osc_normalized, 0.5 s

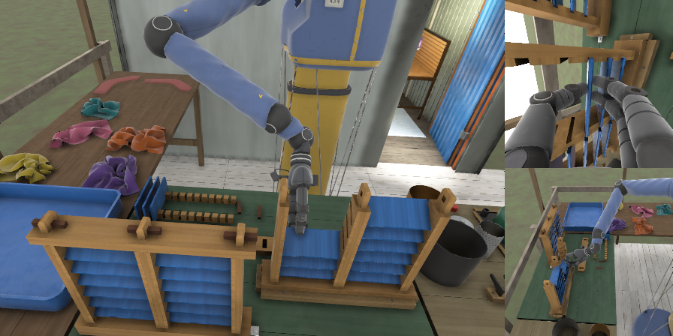R 864 -181 994, 80 -1 -60, -60 1 -80, 2, tips 0 -12 175, 15 13 178, -15 13 178. Base. Camera 1442 -305 1613, -81 -2 -59, -5 100 4

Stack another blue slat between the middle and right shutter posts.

[0.014, 0.000, -0.010, 0.000, 0.000, 0.000, 0.93, 0.000, -0.128, 0.057, 0.000, 0.119, 0.048, 0.000, 0.112, 0.047, 0.000, 0.000, 0.000]
